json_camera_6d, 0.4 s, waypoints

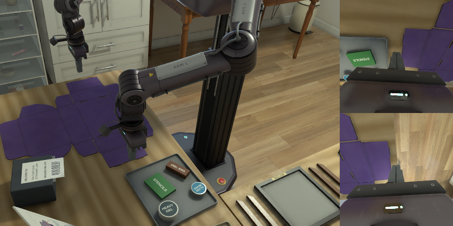R -390 -191 1429, -6 78 63, -48 -57 66, 0. L -121 135 1055, -7 78 63, -48 -58 66, 0. Base. Camera 1623, 7 -78 -63
{"right": {"position": [-0.390, -0.191, 1.429], "rotation": [-0.875, 0.261, -0.409, -0.481, -0.574, 0.663], "gripper": 0.000}, "left": {"position": [-0.121, 0.135, 1.055], "rotation": [-0.876, 0.252, -0.411, -0.477, -0.578, 0.662], "gripper": 0.000}, "base": [0.000, 0.000, 0.000]}

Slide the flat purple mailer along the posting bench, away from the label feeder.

{"right": {"position": [-0.390, -0.187, 1.432], "rotation": [-0.875, 0.259, -0.410, -0.481, -0.574, 0.663], "gripper": 0.000}, "left": {"position": [-0.122, 0.139, 1.059], "rotation": [-0.876, 0.251, -0.412, -0.477, -0.579, 0.662], "gripper": 0.001}, "base": [0.000, 0.000, 0.000]}
